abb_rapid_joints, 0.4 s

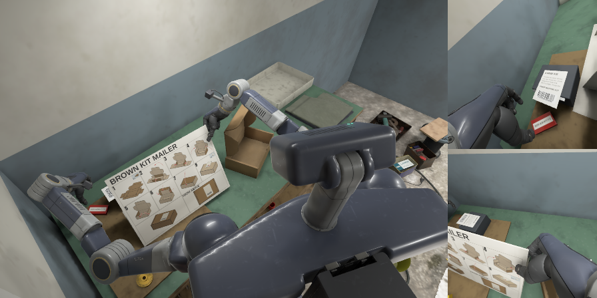R joints -5 82 -46 38 70 -86 30, 593 101 1063, -52 37 -77, 85 35 -40, 0, tips 15 38 124, 17 51 125, 7 45 62, -10 43 56, -22 42 50. L joints 66 69 -42 45 68 -79 -49, 530 592 971, 0 0 -100, -98 22 0, 37, tips 15 -11 125, 15 -83 125, 7 -43 74, -9 -40 66, -21 -39 60. Torso joints 594. Base. Camera -165 253 1840, 65 -19 -74, -29 -96 -1
T_ROB_R: MoveAbsJ [-5.4,81.5,-45.7,38.3,70.0,-85.6,30.3], vmax, fine, tool0;
T_ROB_R: g_MoveTo 0.0;
T_ROB_R: Set_thumb [15.1,37.9,124.2];
T_ROB_R: Set_index [16.6,51.0,125.4];
T_ROB_R: Set_middle [6.5,45.0,62.2];
T_ROB_R: Set_ring [-9.9,43.0,55.6];
T_ROB_R: Set_little [-21.9,41.9,50.4];
T_ROB_L: MoveAbsJ [65.9,69.5,-42.4,44.5,68.4,-78.7,-48.9], vmax, fine, tool0;
T_ROB_L: g_MoveTo 37.5;
T_ROB_L: Set_thumb [14.6,-10.6,124.7];
T_ROB_L: Set_index [14.9,-82.8,125.3];
T_ROB_L: Set_middle [6.6,-43.3,73.7];
T_ROB_L: Set_ring [-9.5,-40.3,66.3];
T_ROB_L: Set_little [-21.5,-39.3,59.5];
Set_torso [594.3];
Set_base [0.0,0.0,0.0];

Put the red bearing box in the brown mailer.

T_ROB_R: MoveAbsJ [-5.3,81.5,-45.7,38.3,70.0,-85.6,30.2], vmax, fine, tool0;
T_ROB_R: Set_thumb [16.0,49.6,120.3];
T_ROB_R: Set_index [18.3,40.0,121.0];
T_ROB_R: Set_middle [6.5,45.1,62.2];
T_ROB_R: Set_ring [-10.0,43.3,55.5];
T_ROB_R: Set_little [-21.5,41.9,50.4];
T_ROB_L: MoveAbsJ [65.5,64.2,-44.4,40.7,68.5,-71.8,-53.9], vmax, fine, tool0;
T_ROB_L: g_MoveTo 37.7;
T_ROB_L: Set_thumb [14.6,-10.3,124.7];
T_ROB_L: Set_index [14.9,-82.7,125.3];
T_ROB_L: Set_middle [6.6,-43.3,73.8];
T_ROB_L: Set_ring [-9.5,-40.3,66.4];
T_ROB_L: Set_little [-21.3,-39.3,59.6];
